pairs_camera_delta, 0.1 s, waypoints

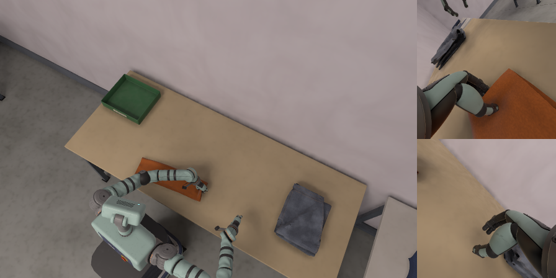R 164 499 1767, 7 33 94, 59 -77 23, 36, tips 13 15 105, 17 63 105, 4 63 105. L -49 346 1976, -8 42 91, -91 -40 10, 19, tips 13 -20 105, 18 -51 106, 3 -52 105. Base. Camera 2741, 2 -44 -90

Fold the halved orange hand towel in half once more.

R: position x=+0 y=+0 z=+1 rotation rx=+0.2 ry=+0.4 rz=-0.1 grip=+1 thumb thumb_x=+0 thumb_y=+0 thumb_z=+0 index index_x=+1 index_y=+1 index_z=+0 | L: position x=-3 y=+1 z=+3 rotation rx=+0.0 ry=+0.5 rz=-0.3 grip=-10 thumb thumb_x=+0 thumb_y=-5 thumb_z=+0 index index_x=+0 index_y=+6 index_z=+0 middle middle_x=+0 middle_y=+6 middle_z=+0 | base forward=+0 left=+0 turn_left=-0.1
